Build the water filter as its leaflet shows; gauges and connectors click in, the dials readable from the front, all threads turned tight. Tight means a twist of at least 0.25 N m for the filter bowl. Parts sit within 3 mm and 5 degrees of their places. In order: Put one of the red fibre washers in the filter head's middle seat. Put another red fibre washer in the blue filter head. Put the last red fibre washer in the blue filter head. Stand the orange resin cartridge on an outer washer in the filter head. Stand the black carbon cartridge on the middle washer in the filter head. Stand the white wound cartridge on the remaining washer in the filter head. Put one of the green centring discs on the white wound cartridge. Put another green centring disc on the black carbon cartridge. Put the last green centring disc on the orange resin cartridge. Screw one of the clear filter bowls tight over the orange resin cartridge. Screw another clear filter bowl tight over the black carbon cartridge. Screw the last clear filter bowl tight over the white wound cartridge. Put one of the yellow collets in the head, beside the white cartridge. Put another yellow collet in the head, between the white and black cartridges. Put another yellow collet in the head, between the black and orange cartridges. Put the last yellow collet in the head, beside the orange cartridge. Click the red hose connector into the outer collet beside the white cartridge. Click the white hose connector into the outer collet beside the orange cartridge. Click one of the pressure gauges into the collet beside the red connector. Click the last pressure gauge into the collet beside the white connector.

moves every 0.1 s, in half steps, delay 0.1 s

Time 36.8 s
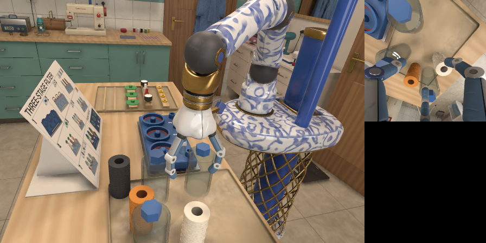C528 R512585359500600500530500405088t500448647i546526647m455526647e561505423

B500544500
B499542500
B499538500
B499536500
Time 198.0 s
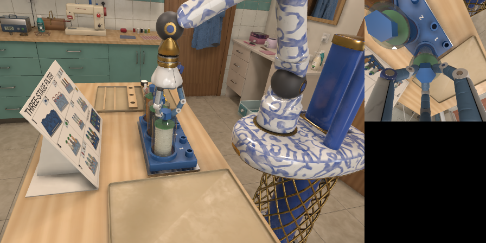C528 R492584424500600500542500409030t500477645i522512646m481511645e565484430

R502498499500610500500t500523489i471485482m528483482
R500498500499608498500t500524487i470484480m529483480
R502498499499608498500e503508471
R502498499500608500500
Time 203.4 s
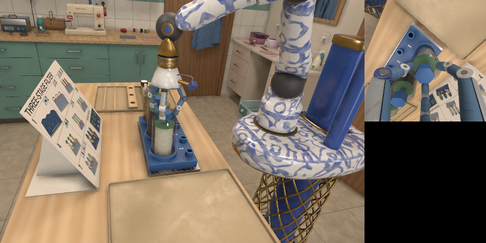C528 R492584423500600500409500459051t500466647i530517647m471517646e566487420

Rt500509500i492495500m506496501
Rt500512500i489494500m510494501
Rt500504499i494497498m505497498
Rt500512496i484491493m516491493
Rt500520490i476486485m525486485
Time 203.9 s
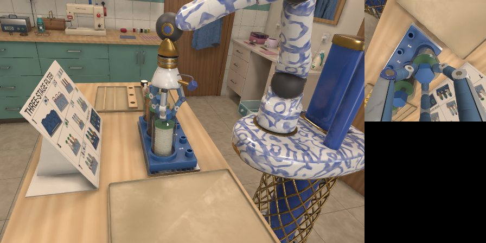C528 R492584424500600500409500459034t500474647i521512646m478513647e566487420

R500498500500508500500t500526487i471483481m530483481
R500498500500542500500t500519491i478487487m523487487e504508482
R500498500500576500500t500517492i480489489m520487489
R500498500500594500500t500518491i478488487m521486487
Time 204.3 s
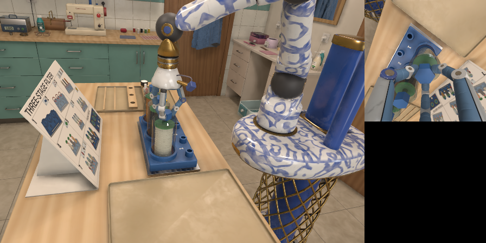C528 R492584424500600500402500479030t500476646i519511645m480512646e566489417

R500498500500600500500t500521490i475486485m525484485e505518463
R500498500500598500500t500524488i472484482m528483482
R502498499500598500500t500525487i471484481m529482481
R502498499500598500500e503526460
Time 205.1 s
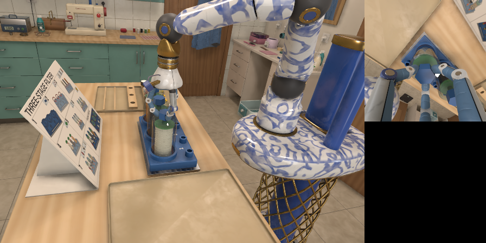C528 R492584424500600500468500595030t500477645i519511645m480513646e567499401

R502498499500596500500
R502498499500582500500i471483480m528480480
R502498499499568498500
R502498499499556498500e494524480
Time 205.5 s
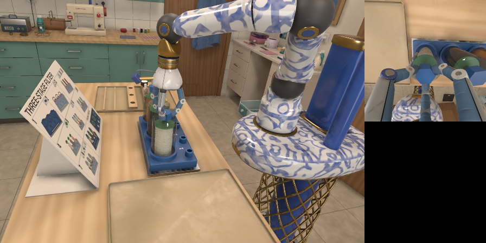C528 R492584424499600500533500594030t500477645i519511645m480512646e567505395

R501498497500548500500
R501498497500540500500
R501498497499532498500
R501498497499530498500
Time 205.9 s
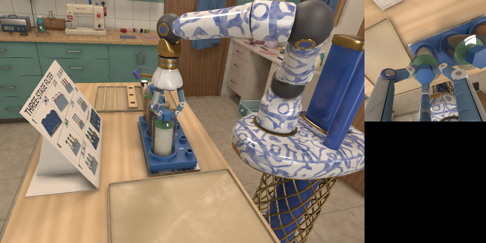C528 R492584424499600500563500578030t500477645i519511645m480513646e566509392

R501498497500532500500
R501498497500532500500
R501498497500532500500m526478481
R500498500499532498500i468486480m524477481
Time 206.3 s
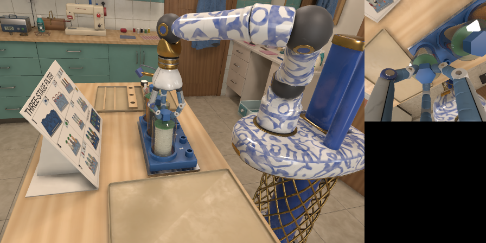C528 R492584424500600500579500561030t500477645i522509645m483514645e566511390

R500498500499532498500
R500498500500524500500i466489480m522475482
R500498500500516500500e498512492
R500500500500498500500i464491480m519473482
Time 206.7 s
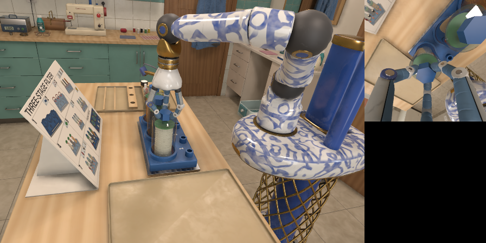C528 R492584423500600500589500546030t500477645i524508646m485515645e565514388

hold
hold
Ri464491480m519472482
hold
Rt501518491i472490485m518479486
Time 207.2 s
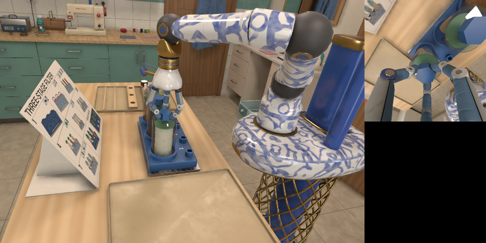C528 R492584424500600500587500548031t500476646i524508646m484515645e565513388

R500498500t500506498i489498497m506493497
Rt500499500i500500501m500501500
R498496501t500499500i501501500m499501500
R498492501t500499500m498500500
R500480500t500498499i501501499m498500499
R501468502t500494500i504504500m493502500
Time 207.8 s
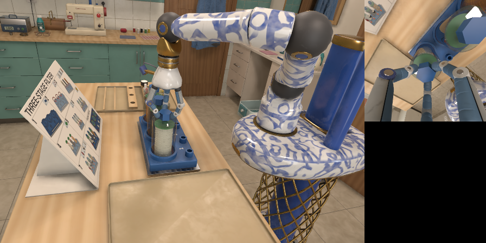C528 R492582424500600500588500547036t500474646i526509646m481517646e566513389

R501462502t500493500i504507500m490501500
R500464500t500495501m492500501
R500476500i501504501
Ri500501500
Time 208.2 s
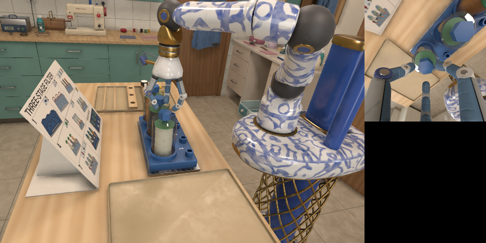C528 R492575424499600500588500547049t500468646i529516646m473517646e567510390

hold
Ri499500500m499500500
Rt500499500i500501500
Rt500492502i506504502m493503502
Rt500478504i520512504m480511504
Rt500464503i533519502m466519502
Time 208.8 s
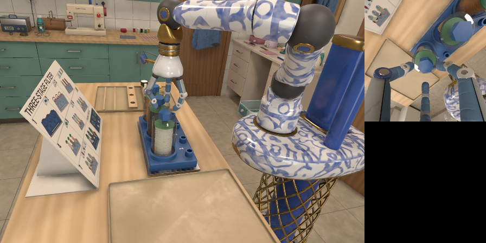C528 R492575424500600500588500547066t500459649i535520649m465520649e567510391

Rt500461498i535520498m465520498
Rt500472496i525514496m475514496
Rt500485496
hold
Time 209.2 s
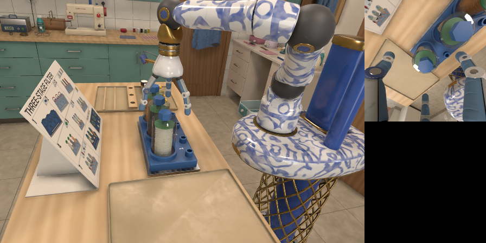C528 R492575424500600500588500547142t500419647i570540647m431540647e567510391

hold
hold
R501500518500474500500t500506501i498499500m502499500
R499500537500448500500t500514501i493496500m507496500
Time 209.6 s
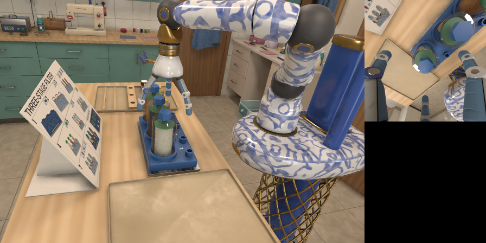C528 R492575425500600500584500554142t500419646i570540647m430540647e566509392

R501500547500432500500t500513500i490495500m510494500
R500498550500422500500t500509499i490495499m509495499
R501498552500412500500t500506499i491495499m509495499
R501500552500406500500t500505500i490494500m509495500e493460551
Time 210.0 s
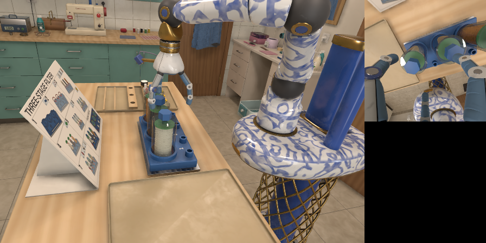C528 R492575435500600500542500591118t500433646i558534647m442534647e565500401

R501500552500400500500t500505500i489494500m510494500e494462553
R501500552500394500500t500505500i489494500m511494500
R501498552501392502500t500507500i490494500m510494500
R501498552501392502500t500508500i490494500m510494500
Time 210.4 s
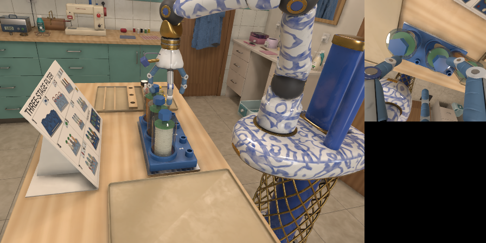C528 R493576447500600500467500595095t500440646i546527646m454527647e564491414

R500498550500394500500t500508500i490494496m510494497e496470561
R501498552500396500500t500508500i490494492m510494493e496478556
R500498550501402502500t500508500i489494488m510494489e496482552
R501498552501404502500t500509499i489494490m511494489
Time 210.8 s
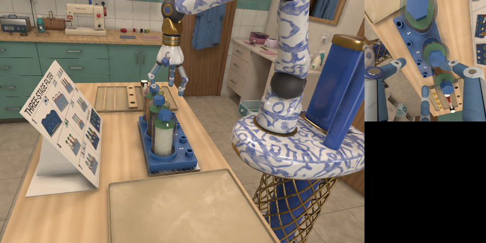C528 R493575458500600500410500545067t500450647i532519639m467519640e564486427

R500500550500414500500t500512493i490494493m510494492
R500500550500422500500t500512490i497498497m508496496
R499498548500438500500t500512488i497498499m502499499
R500498543502454499500t500511492i497498500m503499500
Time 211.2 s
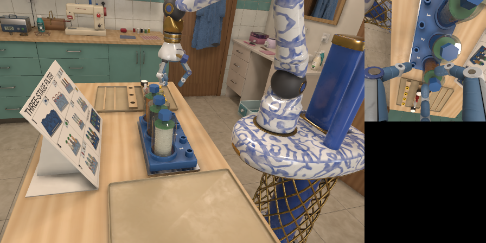C528 R493575468500600500401500488044t500465637i524514632m477514633e562484436

R500500525502476499500t500509496m502499500
Rt500504501i498499499m502499499
R500500500501498502500t500501501i491495495m510494495
Rt500497499i500500501m500499500
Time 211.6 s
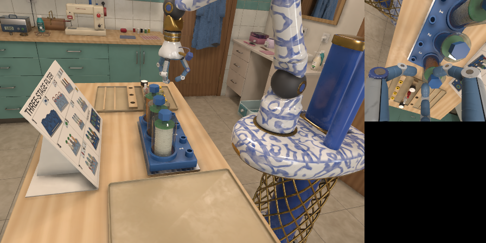C528 R493575472500600500403500477033t500473634i520512631m480512631e561484438

Rt500502498i502501501
hold
Rt500503500m498502501 B499496500
B498489500
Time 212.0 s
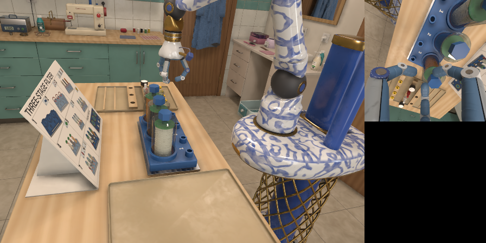C528 R493575472499600501403500477034t500475632i522512632m479512632e562483439

B497481500
B495473500
B494466500
B493460500
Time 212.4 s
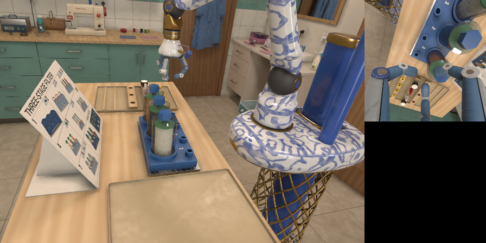C528 R492575483499600501403500477034t500475633i522513632m479513632e560483449

B492455500
B491453500
B490451500
B490449500
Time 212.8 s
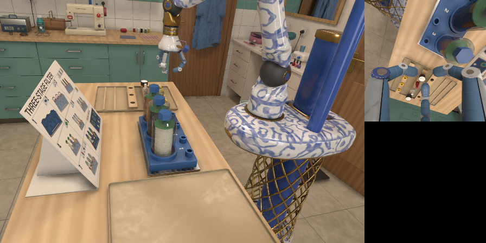C528 R490575503499600501403500477034t500475633i522513632m479513632e559483470

B491450499
B492452499
B492457500
B492460500
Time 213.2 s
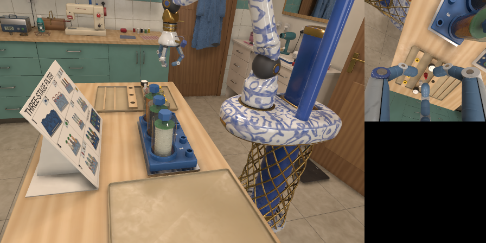C528 R487575524500600501403500477034t500475633i522513632m479513632e556483490

B494466500
B495473500
B497482500
B498489500
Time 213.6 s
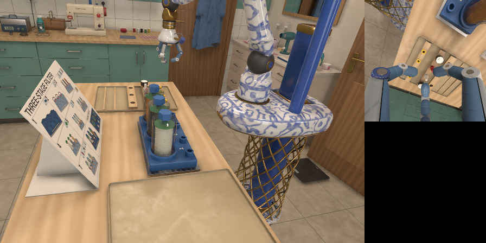C528 R486575536499600500403500477034t500475633i522513632m479513632e555483502

hold
hold
hold
hold
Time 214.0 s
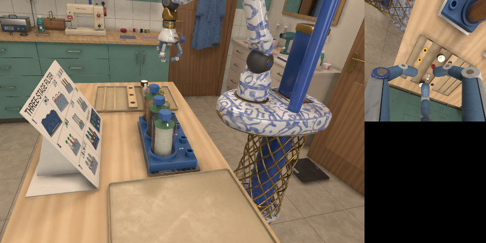C528 R486575537499600501403500477034t500475633i522513632m479513632e555483503

hold
hold
R500522500
R500548500
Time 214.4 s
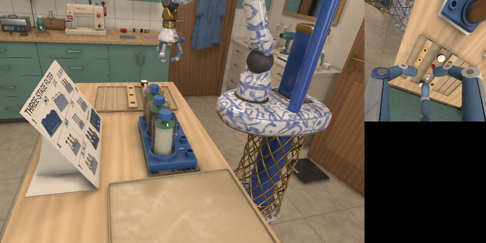C528 R486577537500600500403500477034t500475633i522513632m479513632e554484503

R498578501
R498604501
R498616501
R498618501e434544492
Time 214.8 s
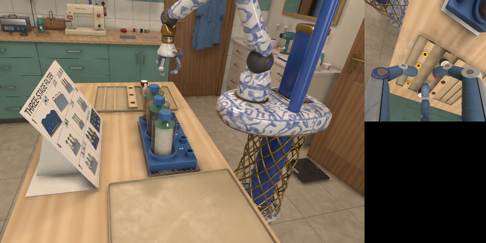C528 R486598537500600501403500478034t500475633i522513632m479513632e544490501

R499614503498498501500e435548497
R501606502
R500582500
R500552500
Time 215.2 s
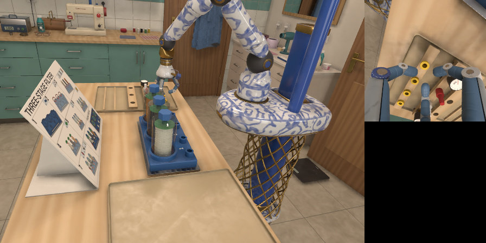C528 R486620538501600500403501477034t500475633i522513632m479513632e531500502

R502526499
hold
R500500500
hold
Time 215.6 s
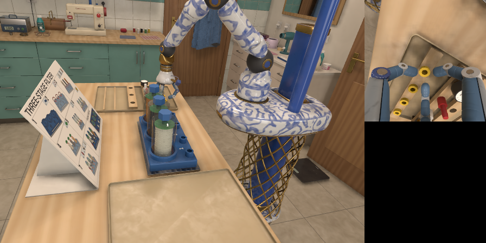C528 R486624538500600500403500477034t500475633i522513632m479513632e529501502

hold
R500508500
R501518502
R501520502
R501516502
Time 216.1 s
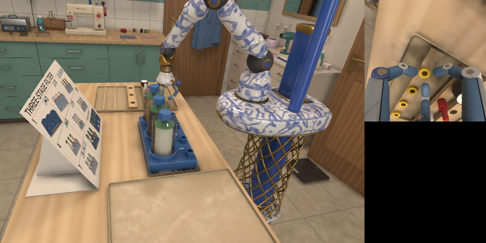C528 R486626538500600500403500477034t500475633i522513632m479513632e528503503

R502510499
hold
hold
hold
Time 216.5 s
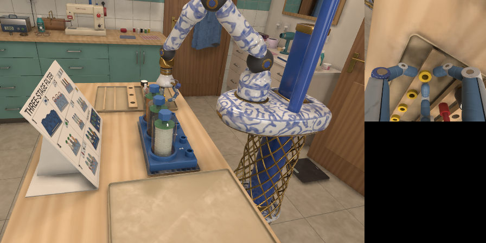C528 R486628538500600500403500477034t500475633i522512632m479513632e527503503

Rt500505500i496498501m504497501
Ri491495501m508495501
Rt500505500m504498500
Rt500503500i495497500m504497500
Rt500498499i499500499m501500499
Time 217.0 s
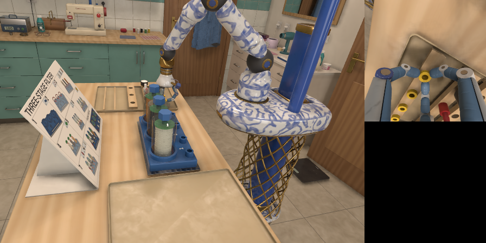C528 R486628538500600500403500477021t500480633i515509633m483509633e527503503

Rt500500499i497498498m504498498
Rt500503497i494497496m507497496
Ri493496496m507496496
R501496502
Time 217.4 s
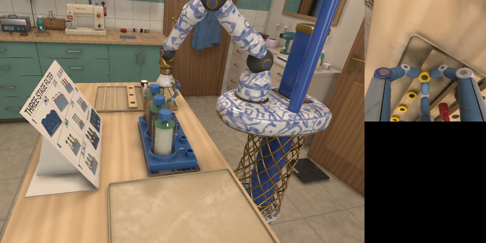C528 R486628538500600500403500477020t500480631i515508632m485508632e527503503

R500488500t500502499i495498497m505498497
R500478500t500501500i496498498m504499498
R500470500
R503460494
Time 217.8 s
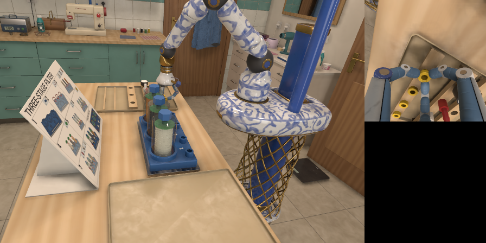C528 R486624538500600500403500477020t500479632i515508632m485508632e530501503

R507448480t500502499i496499498
R517450452500498500500
R529470419500492500500t500503498i495498497m505498497e554470457
R536484394500480500500i494498497
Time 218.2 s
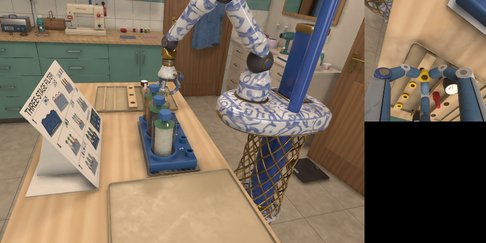C528 R490614528499600500403499474020t500480632i515508632m485508632e540494497

R540490385499466503500i495498497
R542490384500454504500t500502499m504498498
R543490386500446504500
R542492384500440504500
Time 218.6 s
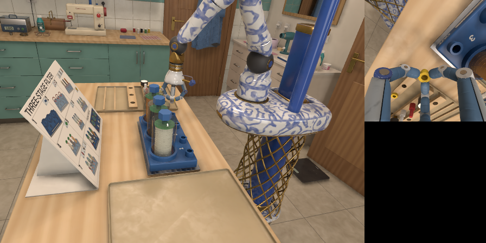C528 R499612503496600500416497445020t500480632i515508632m485508632e553488492

R542494384499436507500e551484484
R541494382500434509500i494498497m505498497
R542496384502432508500t500503499m506497497
R540498385504432507500
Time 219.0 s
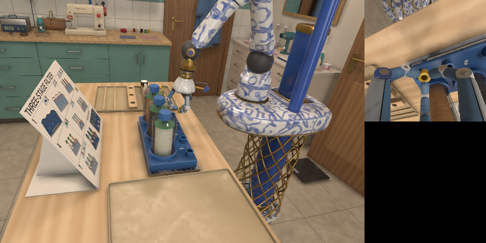C528 R507611478491600498452494412020t500480632i515508632m485508632e563485488

R542498384504434507500
R542496384504438507500m506498497
R540496385505442509500
R540496385505446509500e534514457
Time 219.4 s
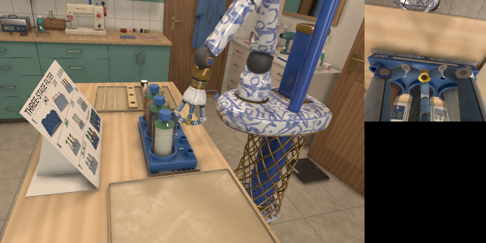C528 R516611453486599497498497400020t500480632i515508632m485508632e570486481

R539496383504452507500e533518455
R517498393503464505500t500501499i496499498m504499498
R480500408502480504500
R463508431500492500500t500502499i495498498
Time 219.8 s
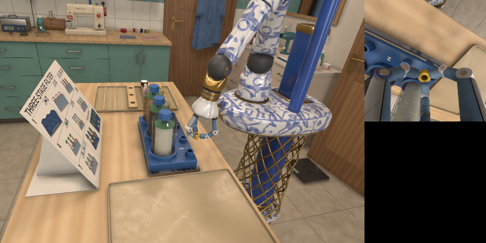C528 R519610430483598496525501403020t500479632i515508632m485508632e573492471

R467520459i495498497m505498497
R481520481t500503498i494497496m506497496
R490510494
Rt500502499i495498498m505498498
